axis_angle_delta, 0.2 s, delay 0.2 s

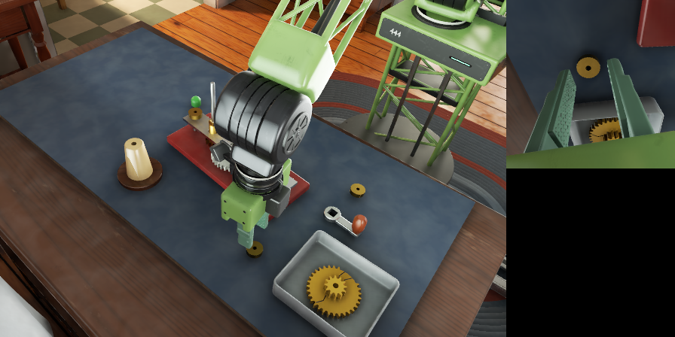R 1016 166 54, 0 0 -100, -98 -22 0, 35. Camera 1302 413 606, -51 -46 -73, -71 71 5

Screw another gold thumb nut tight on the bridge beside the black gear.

position: 0.3 0.8 -0.6; rotation: 0.00 0.00 1.00 2.0; gripper: 3.4
